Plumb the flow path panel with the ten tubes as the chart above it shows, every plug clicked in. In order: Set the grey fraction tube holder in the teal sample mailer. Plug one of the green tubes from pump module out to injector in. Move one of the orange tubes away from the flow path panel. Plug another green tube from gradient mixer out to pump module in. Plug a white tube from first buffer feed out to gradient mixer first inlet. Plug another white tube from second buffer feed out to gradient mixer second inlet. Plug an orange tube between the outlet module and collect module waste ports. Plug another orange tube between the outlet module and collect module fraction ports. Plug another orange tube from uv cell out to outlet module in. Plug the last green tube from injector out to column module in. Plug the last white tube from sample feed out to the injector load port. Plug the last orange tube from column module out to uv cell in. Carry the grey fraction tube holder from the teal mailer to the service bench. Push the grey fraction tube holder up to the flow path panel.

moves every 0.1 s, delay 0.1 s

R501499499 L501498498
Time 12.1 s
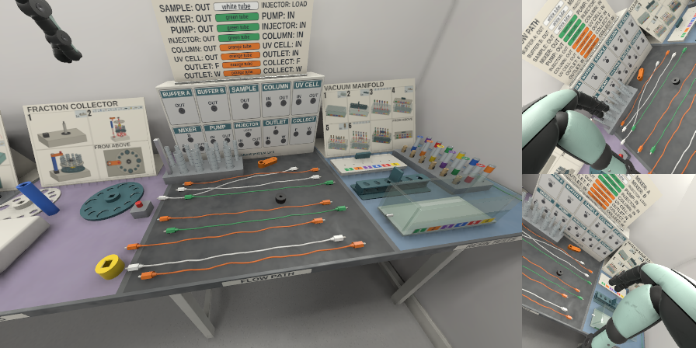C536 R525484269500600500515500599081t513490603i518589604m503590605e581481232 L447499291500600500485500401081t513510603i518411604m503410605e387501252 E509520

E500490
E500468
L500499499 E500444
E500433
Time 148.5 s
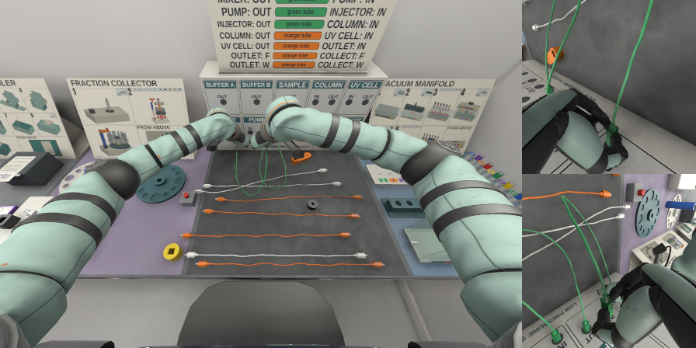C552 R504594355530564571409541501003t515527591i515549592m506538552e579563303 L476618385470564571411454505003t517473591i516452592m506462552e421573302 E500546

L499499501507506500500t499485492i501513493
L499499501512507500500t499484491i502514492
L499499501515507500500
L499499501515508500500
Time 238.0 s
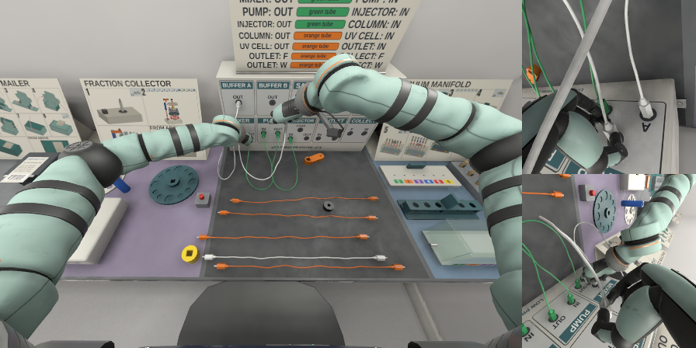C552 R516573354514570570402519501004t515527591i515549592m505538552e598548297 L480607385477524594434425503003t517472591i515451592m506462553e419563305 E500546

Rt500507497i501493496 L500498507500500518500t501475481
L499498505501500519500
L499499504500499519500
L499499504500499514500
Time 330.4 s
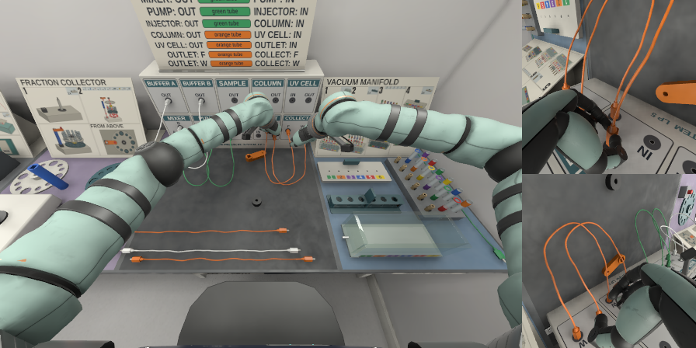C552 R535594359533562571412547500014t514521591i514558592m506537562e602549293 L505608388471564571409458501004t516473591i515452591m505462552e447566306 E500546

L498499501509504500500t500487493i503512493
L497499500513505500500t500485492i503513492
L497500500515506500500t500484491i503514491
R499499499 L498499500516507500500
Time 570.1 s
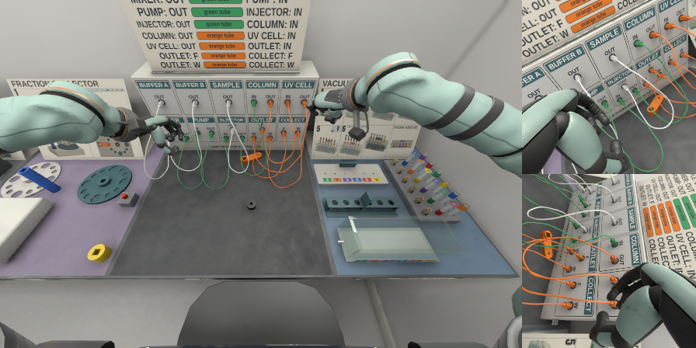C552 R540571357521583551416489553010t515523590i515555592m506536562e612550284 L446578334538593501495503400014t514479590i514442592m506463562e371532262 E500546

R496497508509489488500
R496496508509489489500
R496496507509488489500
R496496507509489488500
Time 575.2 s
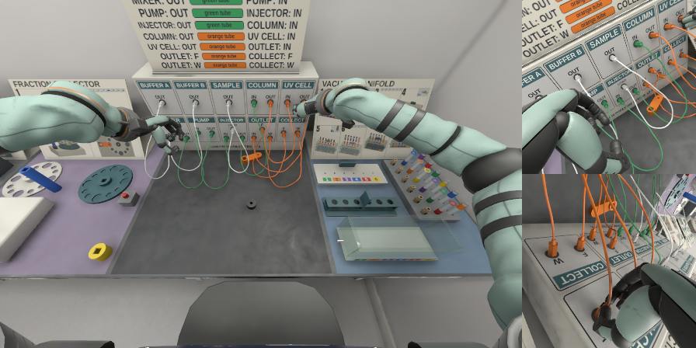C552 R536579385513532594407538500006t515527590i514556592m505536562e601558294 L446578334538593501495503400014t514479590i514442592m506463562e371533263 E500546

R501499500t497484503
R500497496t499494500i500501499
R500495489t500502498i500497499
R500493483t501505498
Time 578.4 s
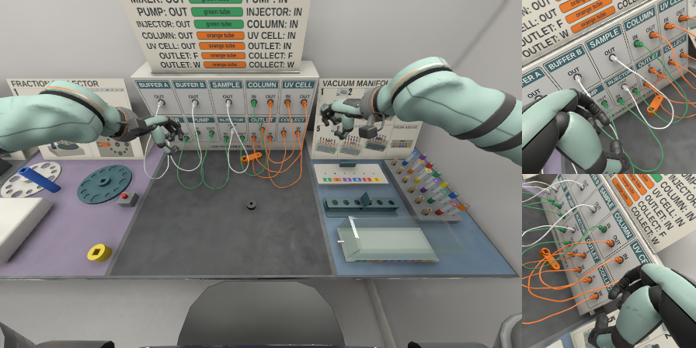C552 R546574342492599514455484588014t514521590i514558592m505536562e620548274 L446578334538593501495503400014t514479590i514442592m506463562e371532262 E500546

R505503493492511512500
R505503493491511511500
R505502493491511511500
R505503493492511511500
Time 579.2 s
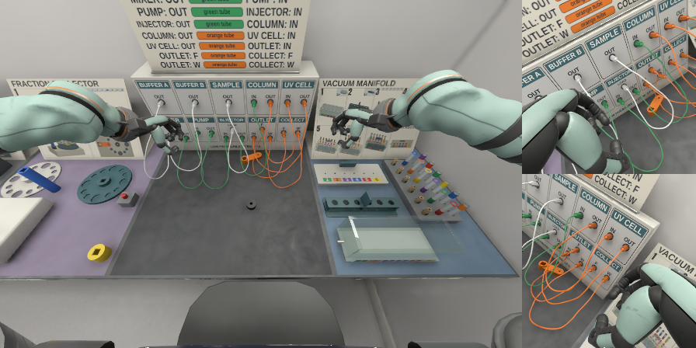C552 R548577337464593498486497599014t514521590i514558592m505536562e624548267 L446578334538593501495503400014t514479590i514442592m506463562e371532262 E500546

R501499498
hold
hold
hold
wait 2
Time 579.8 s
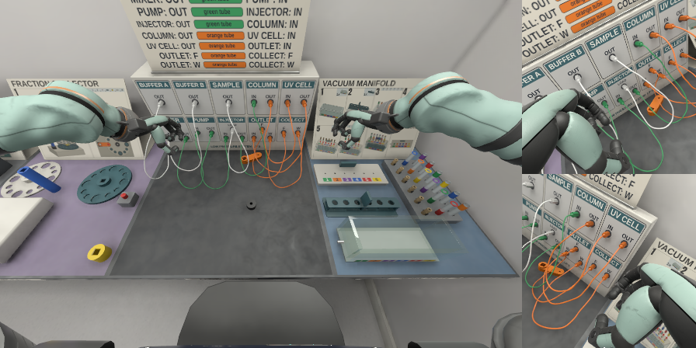C552 R549577337464593498487497599014t514521590i514558592m505536562e624548267 L446578334538593501495503400014t514479590i514442592m506463562e371532262 E500546

B500502500
B500505500
B499508500
B499511500
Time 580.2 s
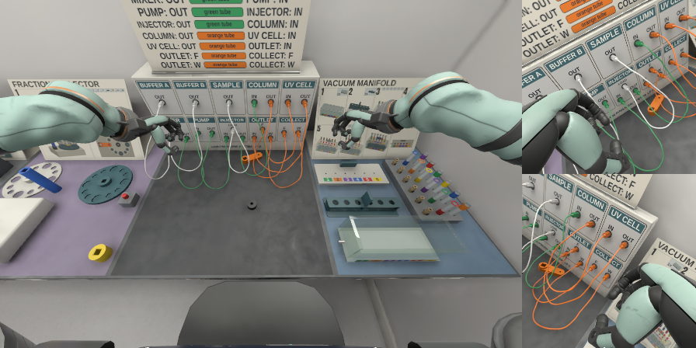C552 R548578337464593498487497599014t514521590i514558592m505536562e624548267 L446578334537593501495503400014t514479590i514442592m506463562e371532262 E500546

R498498498500500500500 B499515500
B499518500
L498499499 B498521500
B498525500
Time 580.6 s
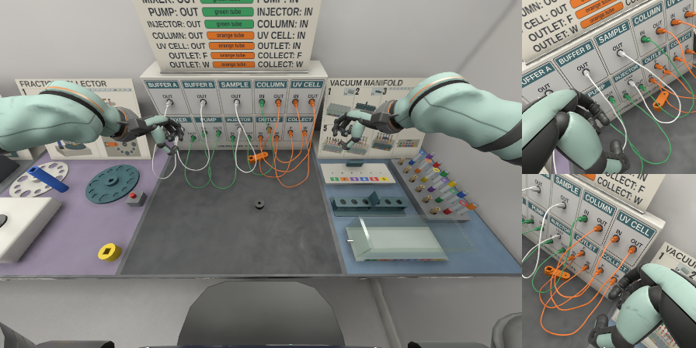C552 R548578337463593498487497599014t514521590i514558592m505536562e625548267 L446578334537593501495503400014t514479590i514442592m506463562e372532262 E500546

B498528500
B498531500
B497534500
B497537500
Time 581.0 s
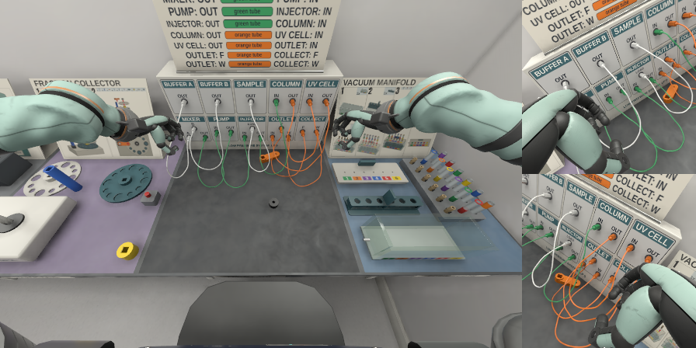C552 R548578337463593498487497599014t514521590i514558592m505536562e624548267 L446578334537593501495503400014t514479590i514442592m506463562e371532262 E500546

B497539500
B497542500
B497545500
B497548500
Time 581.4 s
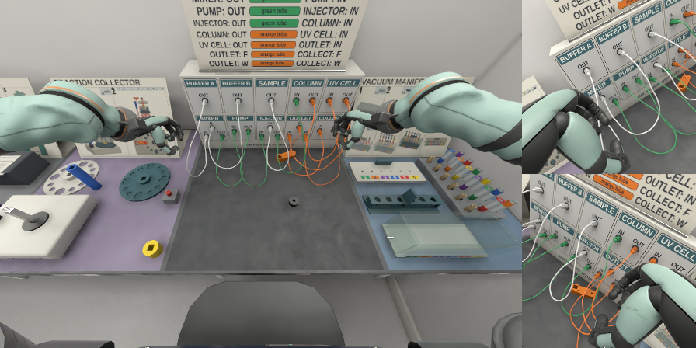C552 R548578337463593498487497599014t514521590i514558592m505536562e624548267 L446578334537593501495503400014t514479590i514442592m506463562e371532262 E500546

B496551500
B496553500
R498498498 B496555500
B495557500
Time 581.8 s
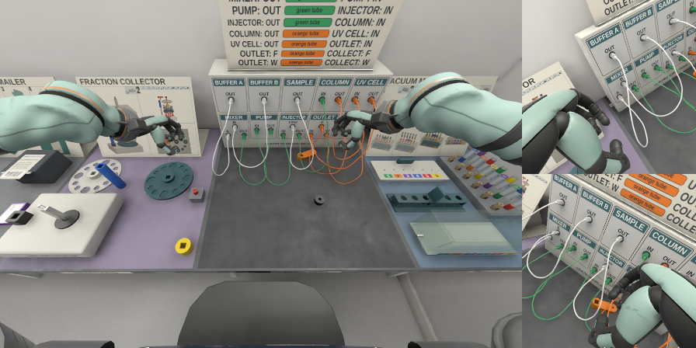C552 R548577337463593498487497599014t514521590i514558592m505536562e627548267 L446578334538593501495503400014t514479590i514442592m506463562e374532262 E500546

B495560500
B495562500
B495563500
B495564500
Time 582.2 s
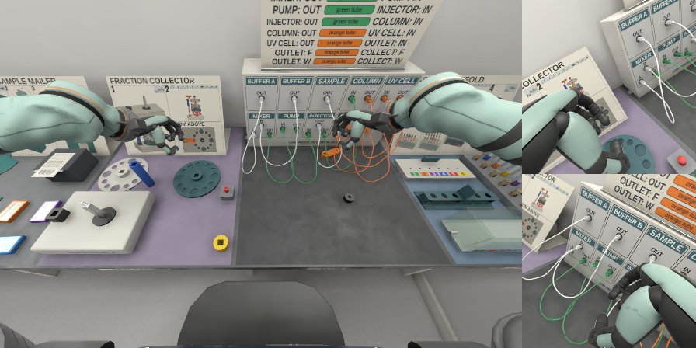C552 R548577337463593498487497599014t514521590i514558592m505536562e628548267 L446578334538593501495503400014t514479590i514442592m506463562e375532262 E500546

B495567500
B495568500
B495570500
B495571500
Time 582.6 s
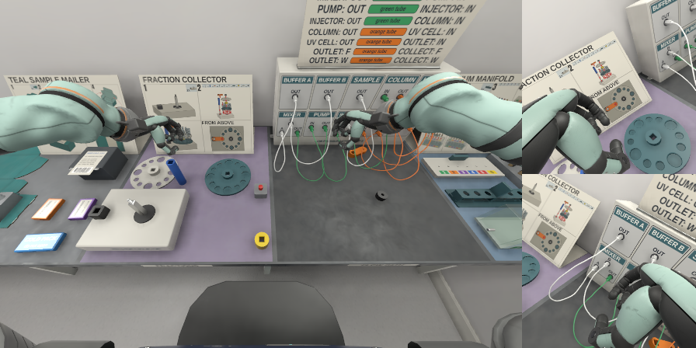C552 R548578337463593498487497599014t514521590i514558592m505536562e624548267 L446578334538593501495503400014t514479590i514442592m506463562e371532262 E500546

B495572500
B494572500
B494573500
B494574500
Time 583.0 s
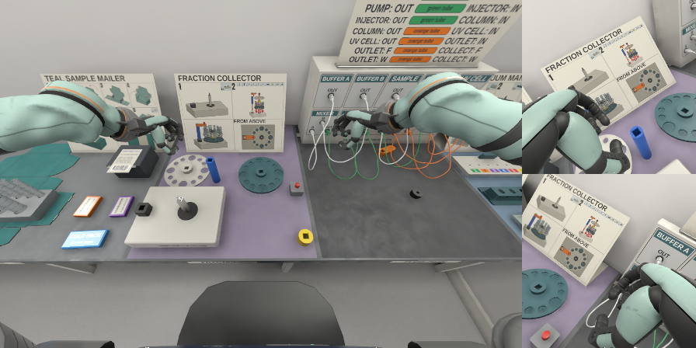C552 R548578337463593498487497599014t514521590i514558592m505536562e624548267 L446578334538593501495503400014t514479590i514442592m506463562e371532262 E500546

B495574500
B495575500
B494575500
B494575500
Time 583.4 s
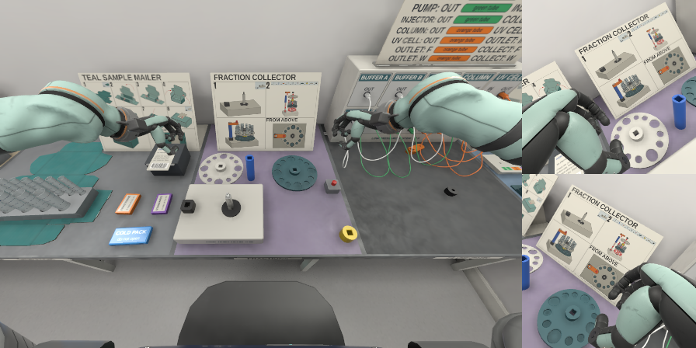C552 R548578337463593498487497599014t514521590i514558592m505536562e624548267 L446578334538593501495503400014t514479590i514442592m506463562e371532262 E500546

B494575500
B494575500
B494574500
B495573500
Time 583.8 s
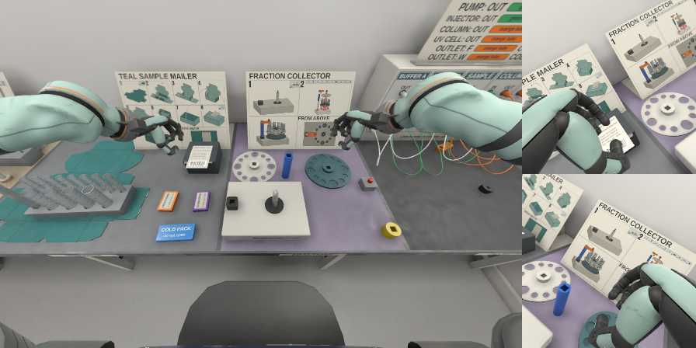C552 R549577337464593498487497599014t514521590i514558592m505536562e624548267 L446578334538593501495503400014t514479590i514442592m506463562e371532262 E500546

B495572500
B495571500
B495571500
B494570500
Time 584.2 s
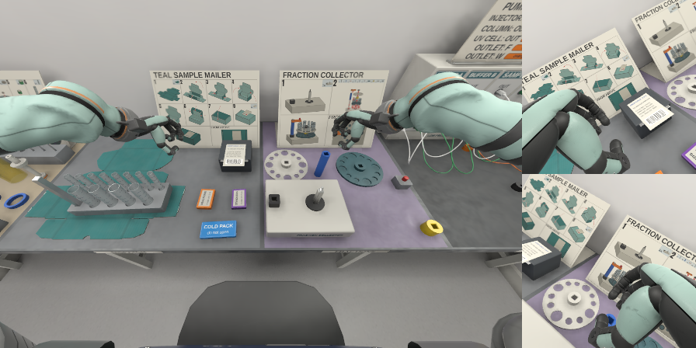C552 R548578337463593498487497599014t514521590i514558592m505536562e628548267 L446578334538593501495503400014t514479590i514442592m506463562e375532262 E500546

B494568500
B495567500
B495566500
B495564500
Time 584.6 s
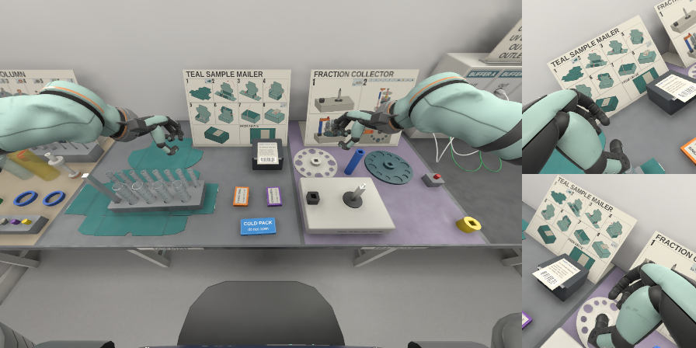C552 R549577337464593498487497599014t514521590i514558592m505536562e628548267 L446578334538593501495503400014t514479590i514442592m506463562e375532262 E500546

B496562500
B496560500
B495557500
B495555500
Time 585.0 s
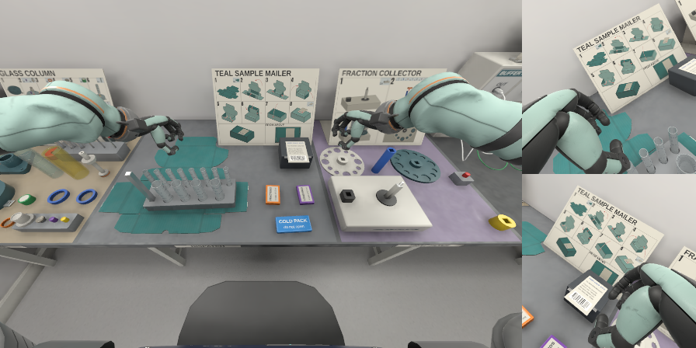C552 R549577337464593498487497599014t514521590i514558592m505536562e625548267 L446578334538593501495503400014t514479590i514442592m506463562e372532262 E500546

B496553500
B497551500
B497548500
B496546500
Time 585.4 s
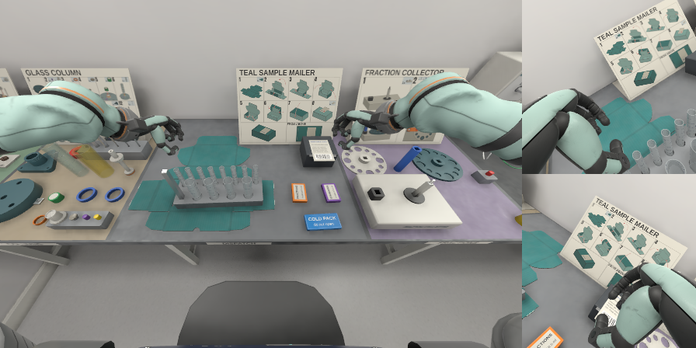C552 R549577337464593498487497599014t514521590i514558592m505536562e625548267 L446578334538593501495503400014t514479590i514442592m506463562e371532262 E500546

B496543500
B497540500
B498537500
B498534500
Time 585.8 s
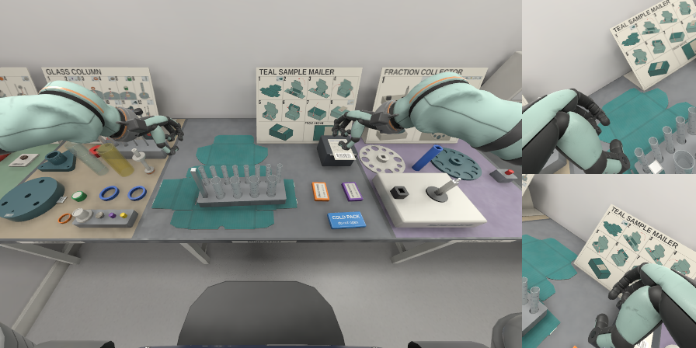C552 R549577337464593498487497599014t514521590i514558592m505536562e627548267 L446578334538593501495503400014t514479590i514442592m506463562e373532262 E500546

B497531500
B497528500
B498525500
B499522500
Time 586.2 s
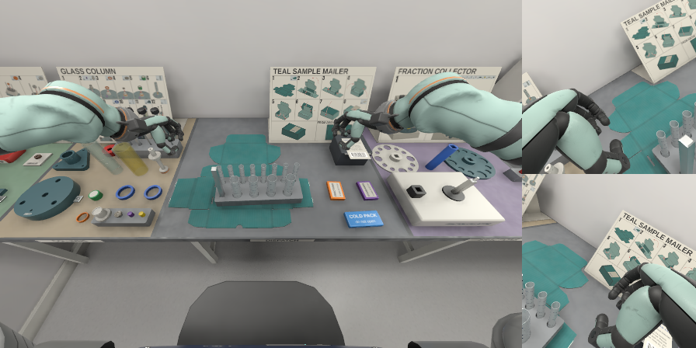C552 R549577337464593498487497599014t514521590i514558592m505536562e626548267 L446578334538593501495503400014t514479590i514442592m506463562e373532262 E500546

B499519500
B499515500
B499512500
B499509500
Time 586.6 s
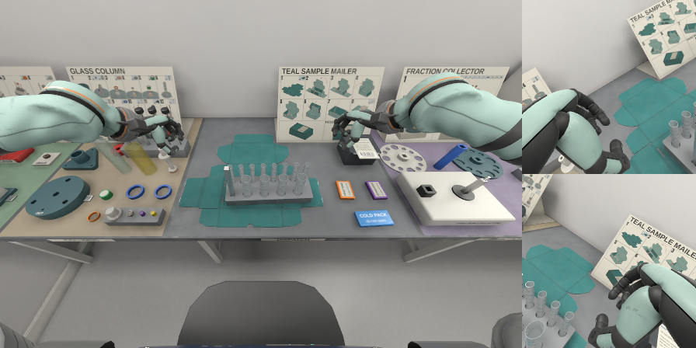C552 R549577337464593498487497599014t514521590i514558592m505536562e625548267 L446578334538593501495503400014t514479590i514442592m506463562e372532262 E500546

B499505500
hold
hold
hold
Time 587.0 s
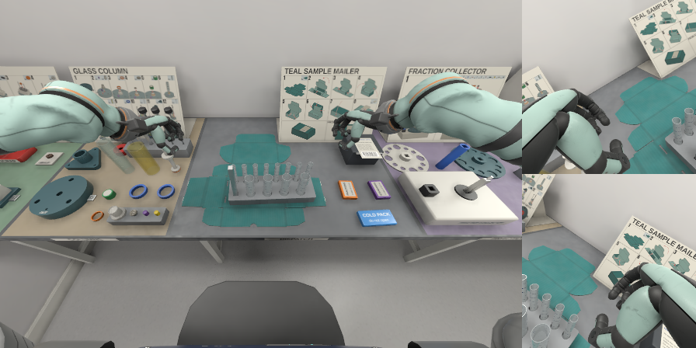C552 R549577337464593498487497599014t514521590i514558592m505536562e624548267 L446578334538593501495503400014t514479590i514442592m506463562e371532262 E500546

hold
hold
hold
hold
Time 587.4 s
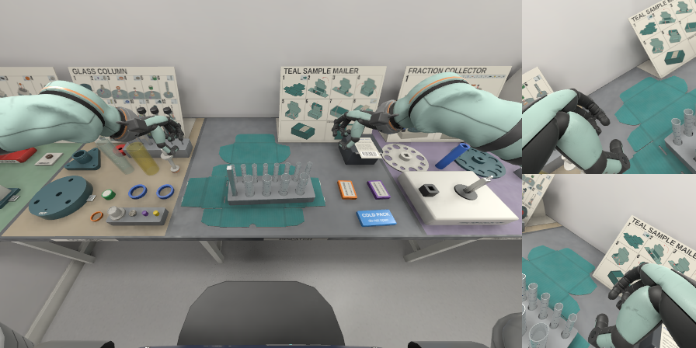C552 R548577337464593498487497599014t514521590i514558592m505536562e624548267 L446578334538593501495503400014t514479590i514442592m506463562e371532262 E500546

hold
hold
Lt500501501i500498501m499500501
Lt500510508i499486505m499497510
Lt500527512i500467505m498478530
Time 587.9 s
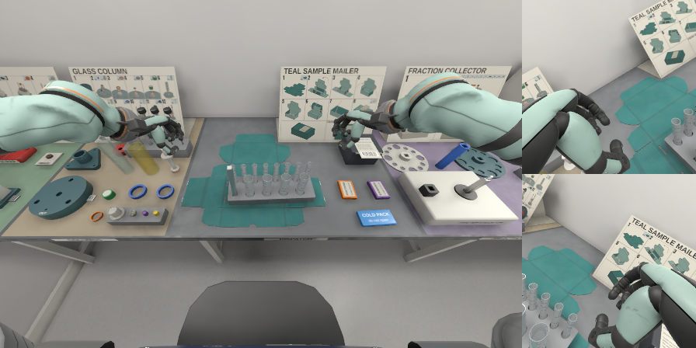C552 R548577337463593498487497599014t514521590i514558592m505536562e624548267 L446578334538593501495503400018t514481593i514438594m505463565e371532262 E500546

Lt499542504i503457499m498445533
Lt498540492i505463492m499433517
Lt498527488m500451501
Lt500513491m501475493
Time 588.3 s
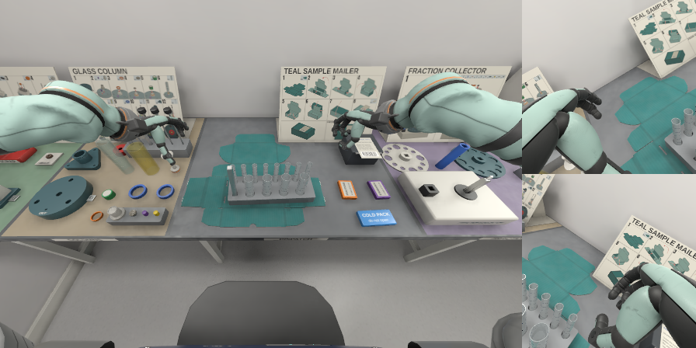C552 R548577337464593498487497599014t514521590i514558592m505536562e624548267 L446578334538593501495503400081t513525595i517393591m503399596e371532262 E500546

Lm500490495
Lt500502497
Rt500499501i500502501
Rt500490509i499514506m499503511
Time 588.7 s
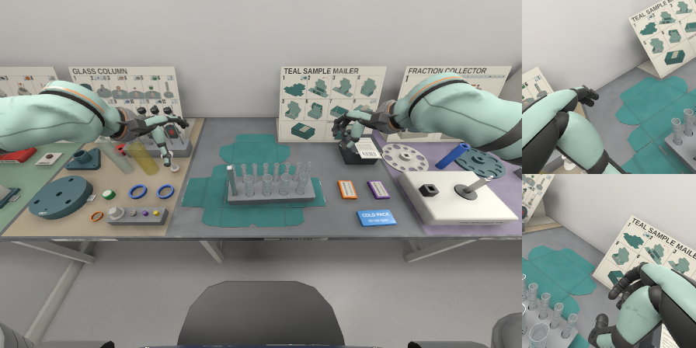C552 R548577337464593498487497599014t514521591i514558592m505536562e624548267 L446578334538593501495503400081t513531589i518390590m503390591e371532262 E500546

Rt500473512i500533505m498523530
Rt500458503i503543498m498555532
Rt498460491i505536492m499567516
Rt498474487i504521492m500549500
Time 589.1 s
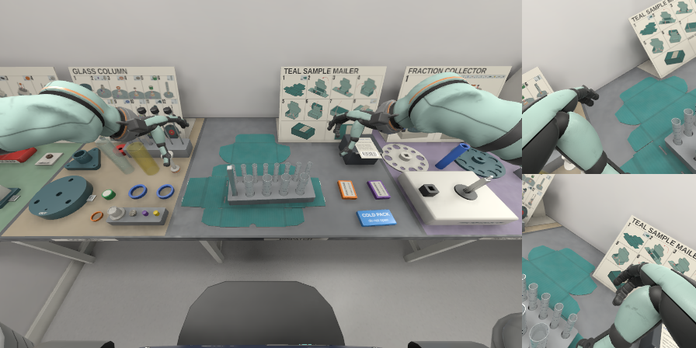C552 R548577337464593498487497599081t513476596i517605592m503594597e624548267 L446578334538593501495503400081t513531589i518390590m503390591e371532262 E500546

Rt499488491m500526493
Rt500496495m500510495
hold
R501501499t500503502i500498502m500499501 L501501499t500496503i500502502m500502502
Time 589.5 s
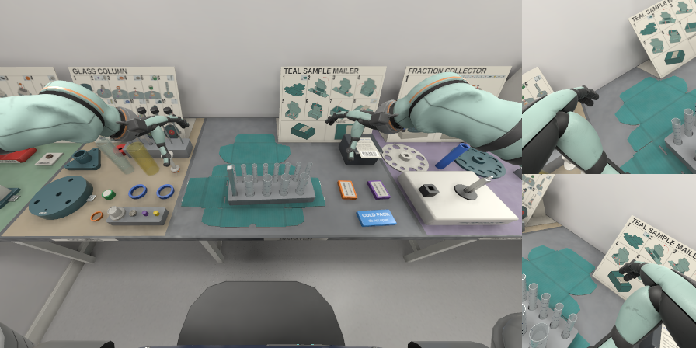C552 R549578337464593498487497599081t513469589i518610590m503610591e624548267 L446578334538593501495503400081t513531589i518390590m503390591e371532262 E500546

R502506498500500502500t500507505i500495503m500496502 L503506498500500498500t500493505i500505503m500503501
R504516498500500504500t500501502i500498502m500499502 L507515498500500496500t500499502i500502502m500502502
R507527498500500506500t500504503i500497502m500499501 L512526497501500495500t500496503i500502502m500502501
R509536497500500508500t500516509i500489506m500494502 L516535497501500493500t500484509i499511506m500507503
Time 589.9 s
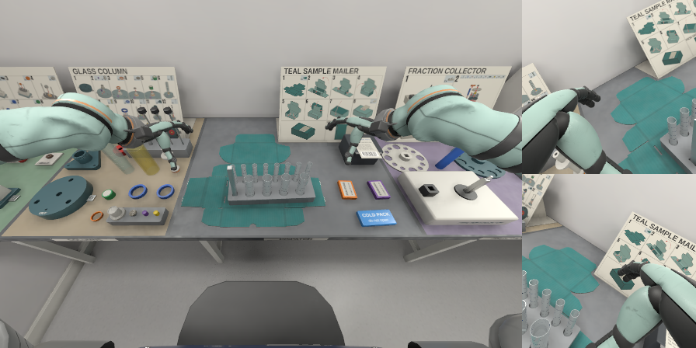C552 R551587337457590498487497599081t513474593i518606593m503607593e626551264 L451587333543590501495504400081t513526594i518394593m503393593e371536264 E500546

R511543497500500510500t500501501i500499501m500499501 L518542497500499491500t500499501i500501501m500500501
R510547497500501510500t500509505i500493504m500495503 L519545497500499490500t500490505i500508504m500505502
R506549496500501510500t500491495i500505497m500502500 L519546497501500490500t500508495i500495498m500498500
R499547497500500510500t500493496i500504498 L519546497501500491500i500496498
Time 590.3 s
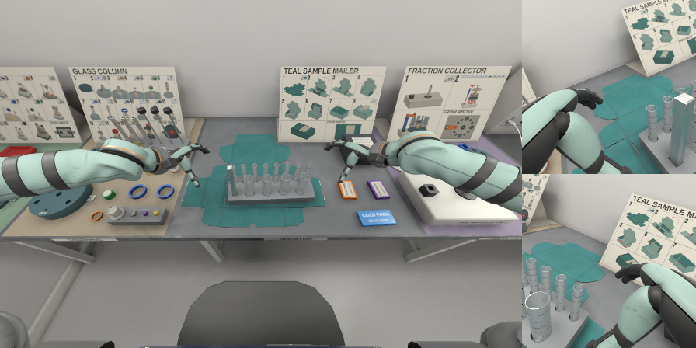C552 R553606336445583498488495599081t513481598i518601596m503604595e627563257 L458605332555584502496504400081t512519598i518400596m503396595e372552269 E500546

R491544498500500509500 L518545498501499491500
R487538498499501507500m500501500 L516539499501499492500
R486528499500501504500 L515530499501500495500
R487520499500500502500 L514521499
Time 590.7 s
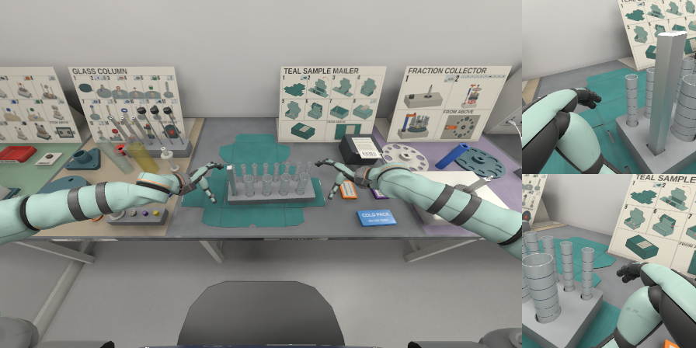C552 R548623335436577498489494599081t512473593i518606594m503606595e624576256 L466622332564577502497505400081t512527593i518394593m503394594e376572270 E500546

R488514498 L512515499
R489511498 L511512499e509513505
R489511499 L511511499
R490510499 L509510500
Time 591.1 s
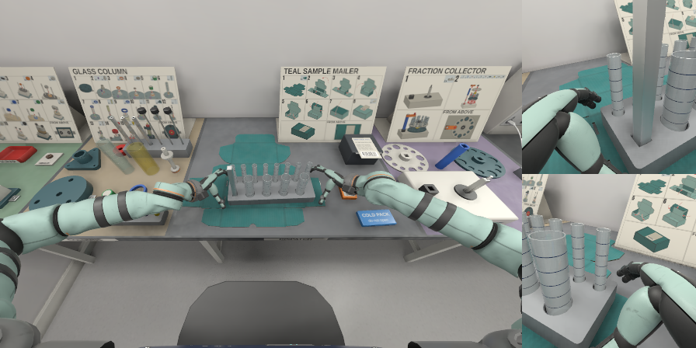C552 R543630335435576497489495599081t512473593i518606593m503606595e620583257 L472630332564577502497506400081t512527593i518394593m503394594e380579271 E500546

R492508498 L508509500
R494505498 L505505500
L502501499
hold
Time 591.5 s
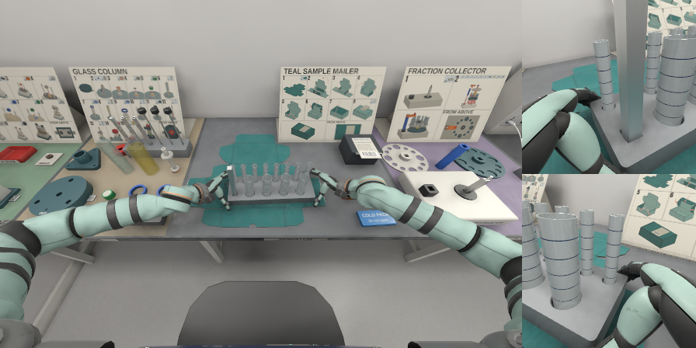C552 R541632335436576497489495599081t512473593i518606593m503606595e619587257 L474632332564577503497506400081t512527593i518394593m503394594e383582272 E500546

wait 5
L499499499
hold
hold
hold
R499499500t500505504i500495504m500495504 L501498499t500495504i500505504m500505504
L502499499
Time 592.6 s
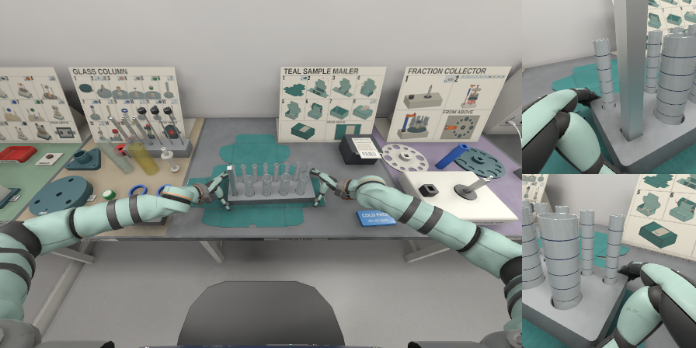C552 R541632335436576497489495599081t512474594i518605594m503605596e618587258 L474632332564577503497506400081t512526594i518395594m503395595e383582272 E500546

R499499500t500504503i500494504m500495504 L502499499i500505504m500505504
Ri500499500m500494503 L501499499i500500499m500505503
Rt501497497m500494503 Lt501504497i500500499m500505503
Rm500495503 Lt501504497m500505503
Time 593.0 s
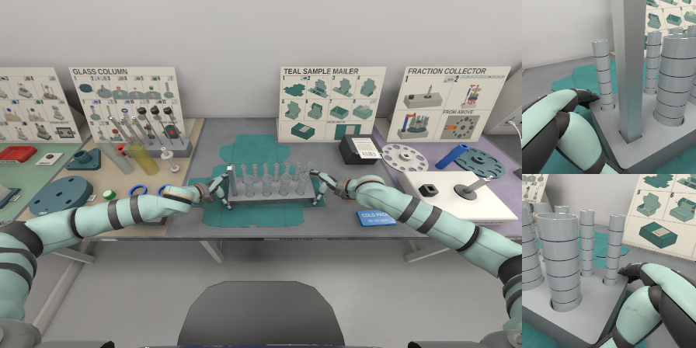C552 R541632335436576497489495599081t513475595i518602596m503597601e618587258 L474632332564577503497506400081t513524595i518397595m503402600e383583272 E500546

Rm500496503 Lm500504503
Rt500499499i500501500m500496503 Li500499500m500504503
Rm500495503 Lm500503502
Rm500499500 Lt500487507i500508504m500506501
Rt500512507i500490504m500493501 Lt501471511i499519507m500512501
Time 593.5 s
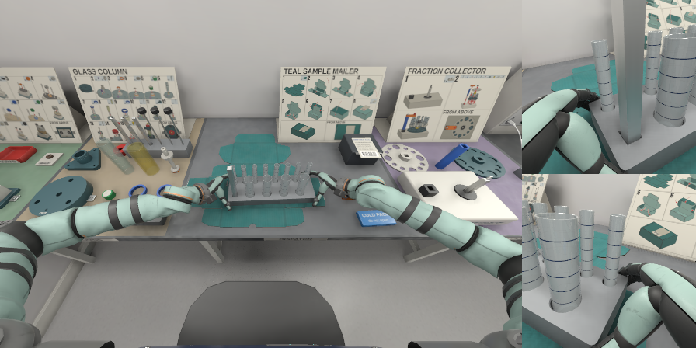C552 R541632335436576497489494599081t513473593i518603596m504595604e618587258 L474632333564577503497506400081t513524595i518398596m504405603e383583272 E500546

Rt501528511i499480507m500486501 Lt503458511i499527507m500518501
Rt503540512i499472507m500481502 Lt503462508m500518501
Rt504537509m500480501 Lt504462506i499524506m500521502
Rt505538507i499475506m500477502 Lm500521502
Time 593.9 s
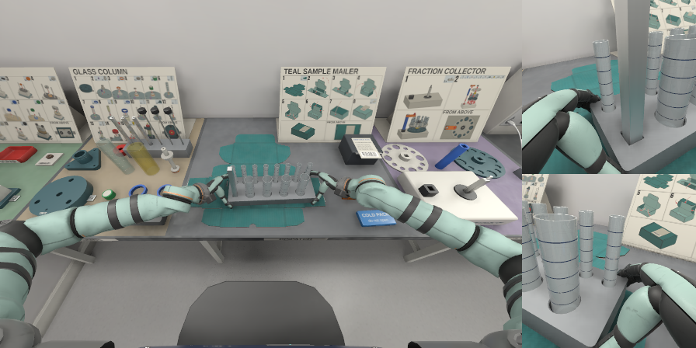C552 R541632335436577497489494599081t511484600i518594599m503592604e618586258 L474632333564577502497506400081t512515600i518405599m503408603e383582272 E500546

hold
R498500499i499476505
hold
hold
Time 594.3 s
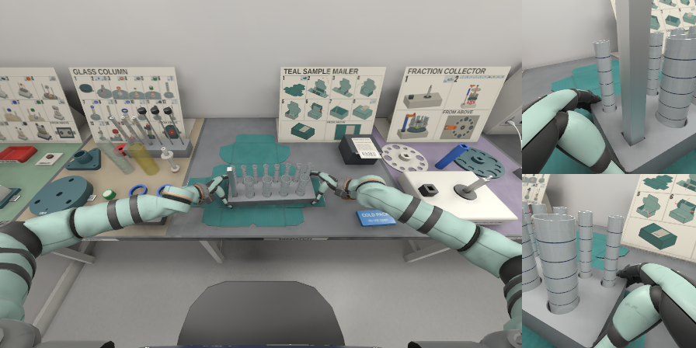C552 R541632336435576498489493599081t512483600i518592600m503590605e618587258 L474632333564577503497507400081t512516600i518407599m504409604e383583272 E500546

R498497499 L501497500
R498494499 L501493500
R498490500 L501489500
R498486499 L501486499
R498486498 L502486498
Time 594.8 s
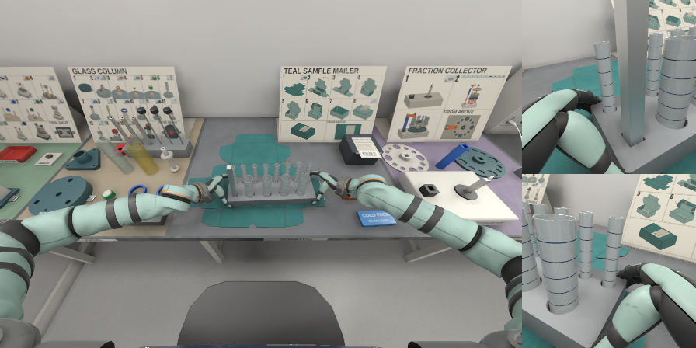C552 R541630335436576497489495599081t511483600i517592600m503590605e619585257 L474630332564577502497506400081t511516600i517407600m503409604e382580271 E500546

R499488498 L502488498
L501491498t507463505m501520501
R498495499t506536505m501478500
hold
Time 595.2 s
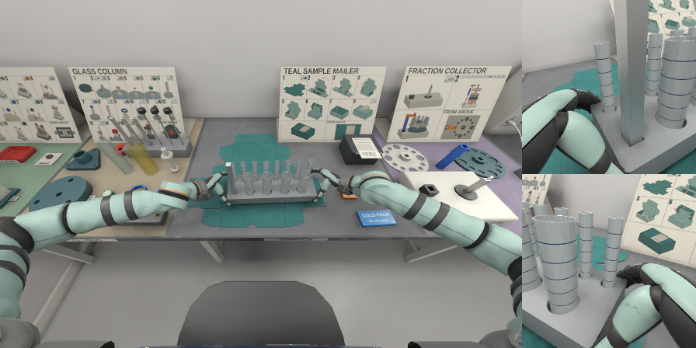C552 R541627335436577497488495599081t510483600i517592600m503590605e620584258 L474627332564577502496506400081t511516601i517406599m503408604e381579272 E500546

hold
R497491499 L501491499t507465505m501522501
R497485499t507535505i499477505m501477501 L501485499
R496477498501502500500 L500477500
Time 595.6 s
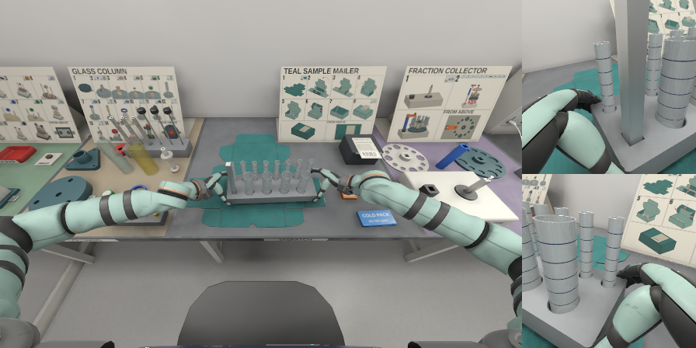C552 R541625335436577496488495599081t510484601i517593600m503591605e620583258 L474625332564577502496506400081t511516601i517406599m503408604e381577272 E500546

R495470498501503500500 L499471501500500500500
R495467499t508533505i499475505m501475501 L498467501e496474508
R494466499 L498466501500500500500t508466505i499522505m500523501
R494466498500503500500 L498466502
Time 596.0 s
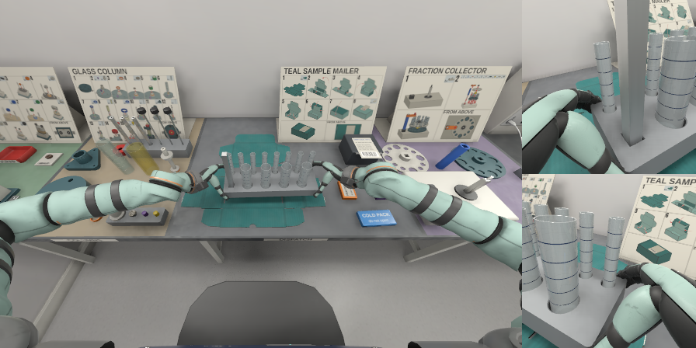C552 R539613335436577497490495599081t510484601i517593600m503591605e622578259 L472613333564577501495505400081t511516601i517406599m503408604e378567274 E500546

R495466498 L499466501500500500500
R495466498 L499466501500500500500
R494466498501503501500t509532505 L498466501501500500500t509467505i499522505
R494466498 L498467501
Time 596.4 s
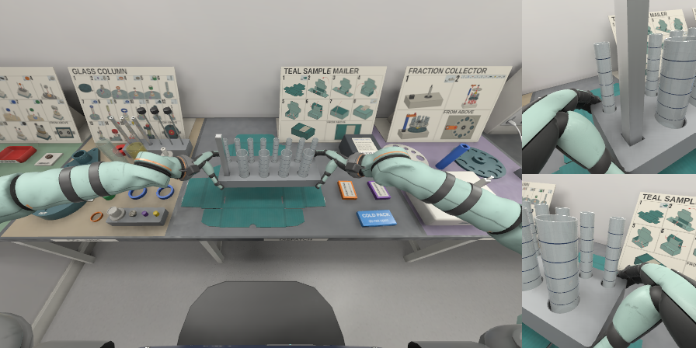C552 R538602334436577498491495599081t510484601i517593600m503591605e623572261 L471602334564577499493505400081t511516601i517406599m502408604e376557274 E500546

R495468498500503500500 L499468501500500500500
R495474498 L500474500
R496482498 L500482500
R497489498 L501489499
